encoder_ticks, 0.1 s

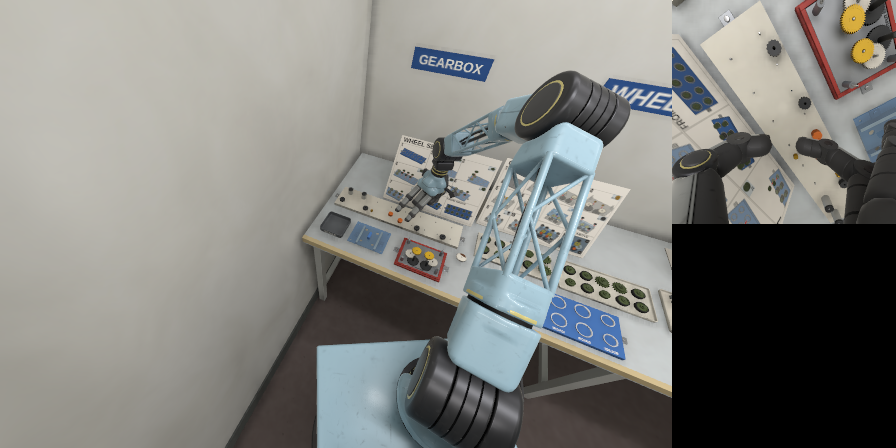R joints 33 54 24 89 -25 44 -117, 763 -217 101, -2 3 -100, -46 89 4, 28, tips 0 -27 158, 30 124 157, 0 24 160, -30 124 157. Torso joints 600. Base. Camera 16 199 931, 63 -3 -78, -5 -100 0
2428,2661,2317,3060,1759,2554,717,28,0,-27,158,30,124,157,0,24,160,-30,124,157,600,0,0,2048

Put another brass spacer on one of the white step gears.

2355,2675,2278,3010,1814,2562,897,24,0,-24,158,30,124,157,0,22,160,-30,124,157,600,0,0,2048
